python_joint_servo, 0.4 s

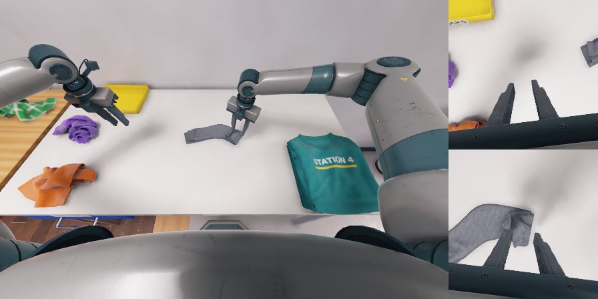R joints 86 26 -101 102 81 -74 108, 591 -67 872, 6 6 -100, -50 -86 -8, 44. L joints 83 71 -82 115 81 -85 44, 549 428 972, 17 0 -99, 0 -100 -1, 36. Torso joints 719. Base. Head 0 57. Camera 125 2 1430, 54 0 -84, 0 -100 0
right.servo_j([1.507, 0.451, -1.764, 1.788, 1.415, -1.298, 1.889])
right.gripper.move(0.044)
left.servo_j([1.452, 1.247, -1.436, 2.015, 1.422, -1.486, 0.764])
left.gripper.move(0.036)
torso.move(0.719)
base.move(0.000, 0.000, 0.000)
head.move(0.001, 1.000)

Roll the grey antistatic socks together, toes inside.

right.servo_j([1.467, 0.436, -1.828, 1.798, 1.269, -1.233, 1.933])
left.servo_j([1.455, 1.247, -1.434, 2.015, 1.426, -1.491, 0.763])
torso.move(0.717)
head.move(-0.001, 0.999)
